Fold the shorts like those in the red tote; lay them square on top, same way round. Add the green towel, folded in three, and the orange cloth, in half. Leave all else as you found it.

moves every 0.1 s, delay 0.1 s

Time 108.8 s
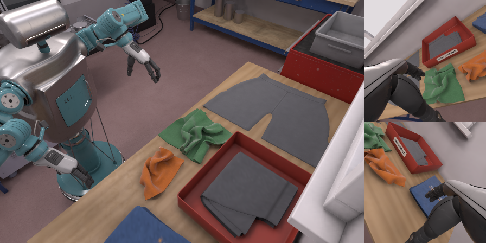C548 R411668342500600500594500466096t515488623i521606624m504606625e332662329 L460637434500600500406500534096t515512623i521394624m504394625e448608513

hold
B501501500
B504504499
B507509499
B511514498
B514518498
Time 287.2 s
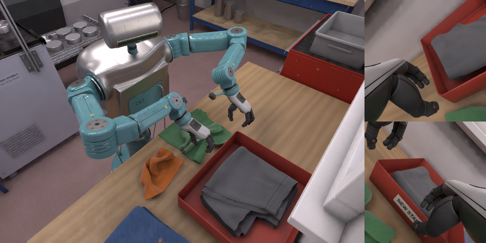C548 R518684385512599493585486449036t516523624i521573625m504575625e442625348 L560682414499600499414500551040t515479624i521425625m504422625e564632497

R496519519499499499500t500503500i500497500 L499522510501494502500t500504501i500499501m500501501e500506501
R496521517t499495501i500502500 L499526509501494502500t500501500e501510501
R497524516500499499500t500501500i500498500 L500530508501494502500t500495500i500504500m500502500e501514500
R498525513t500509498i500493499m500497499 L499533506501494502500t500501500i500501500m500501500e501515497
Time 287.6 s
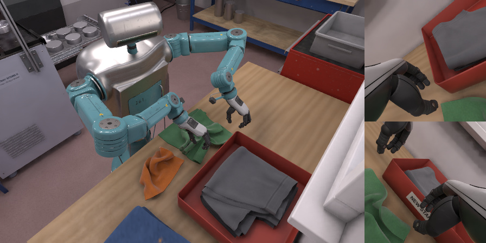C548 R517692393513599492585485450030t516526624i521569625m504572625e449628351 L559690419496600500410496544037t515478624i521427625m504425625e564635498

R497524510499500499500t500499500i500501500m500499500 L499532504501495502500t500495499i500504499m500502499e500514495
R498517506499500499500t500506499i500497499m500497499 L499522502501497501500t500503500i500499500m500502500
Rt500495502i500503501m500498501 Lm500502500
Lt500503501
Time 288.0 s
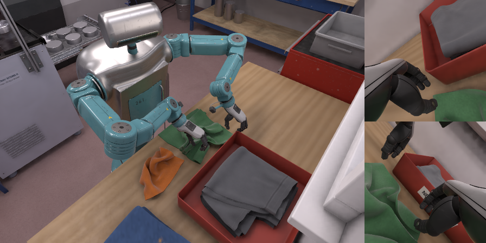C548 R516701397515599491585483450026t515528623i521568625m504571625e453634353 L559703421493600501407493537031t515475624i521431625m504427625e565640497

Rt500495501
hold
R501506500 L501506499
R502517500 L502517499
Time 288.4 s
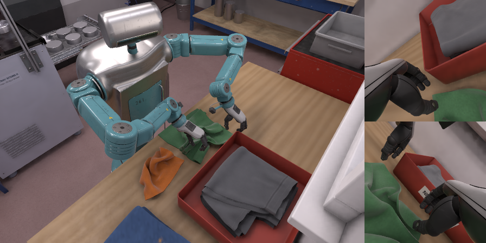C548 R516701397515598491585483450029t515525624i521569626m504569625e453635353 L559703421494600501407494537034t515478624i521429625m504428625e565640497

R502523500 L502523499
R501521500500500499500 L502521499
R501515499 L501515499
R501510500e502504501 L500510500
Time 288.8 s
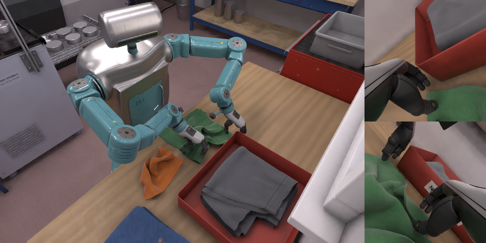C548 R517710397516598491585482450029t515524624i521569626m504569625e454640354 L560711420493600502407493537034t515478624i521429625m504428625e565644496

R500507500 L501506500
R500505500 L501505500
L500503500
hold
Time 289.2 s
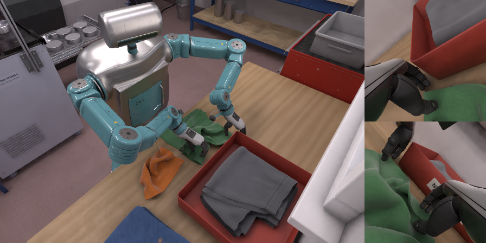C548 R517712397516598491585482450029t515525624i521569626m504569625e455642354 L560714420494600501407493537034t515478624i521429625m504428625e564646496

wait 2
Rt500501500i500499500m500499500 Lt500499500i500501500m500502500
R500501500500500501500t500503500i500497500m500497500 L499501500t500494499i500503500
R500501500500500500500t500508499i500495499m500497499 Lt500497500i500502500
R501501500499500499500t501516496i499489497m500494498 L499501500t500493499i500504500m500502500
R500501499499500498500t502525492i499484495m500492497 L499501501t501484495i499511497m500506498
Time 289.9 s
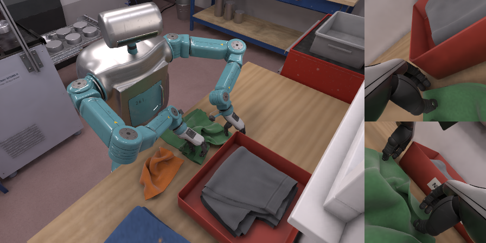C548 R517713397515598491585483450024t515528624i521566625m504566625e455642354 L559714420493600501407493537029t515474624i521431625m504430625e564646496

R500500500499500498500t502523491i499485495m500492497 Lt503473491i499518495m500510497
R500500500499500498500t501515494m500494498 L499500501500500501500t503475490i499517494m500510497
R500501500499500498500t501510496i500491497 Lt502483494m500507498
R500501500498500497500t501509497m500498500 L499500500i500511496m500505499
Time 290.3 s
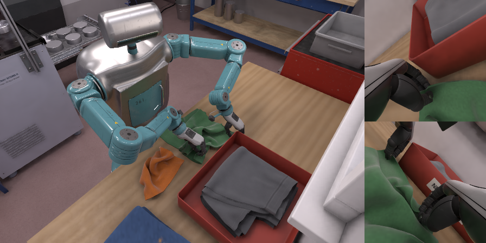C548 R517713397518598490584480451000t516544620i520557623m504558622e455643354 L559714421493600501407493537003t516458620i521442623m504439623e564647496

R500500500498500497500i500490497m500498501 L499500500501500501500t502485494i500512496m500504499
L499500500t502485494i500514496m500505499
R500501500500500499500t501510497i499489497m500497500 L499500500500500501500t501484493i499515495m500506499
Rt501510497 L499500500500500501500m500506498
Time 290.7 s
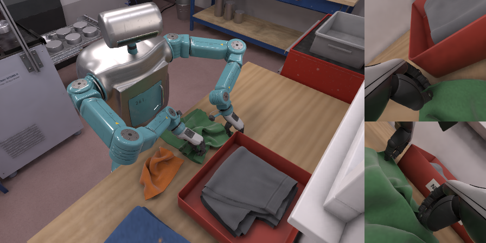C548 R517713397521597488584476451000t517544620i521557624m504556623e455644355 L559714421492600502407491537001t517457620i521441624m504441623e564646496

Rt501512495i499488496m501496499 L499500500501500502500t501482492i499516494m500507498
Rt501512495
Rt501510496i500489496 L500500500500500502500t502481492
Rt500508497i500491497m500498500 Lt501481492m501506498
